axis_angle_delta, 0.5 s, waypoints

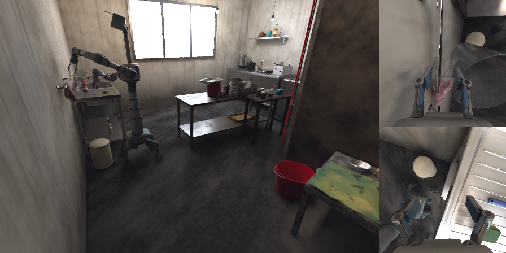R 435 -261 1019, 24 9 -97, 35 -94 1, 96. L 617 -10 1280, 38 0 -93, -93 -2 -38, 48. Base. Camera 376 2455 1537, -40 -82 -40, -90 44 0

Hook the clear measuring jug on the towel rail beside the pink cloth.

right position: 0.0 0.0 0.0; rotation: 0.90 -0.10 0.41 0.1
left position: 1.3 0.1 0.1; rotation: -0.03 -1.00 0.04 0.2; gripper: 3.9
base: 0.0 0.0 0.0
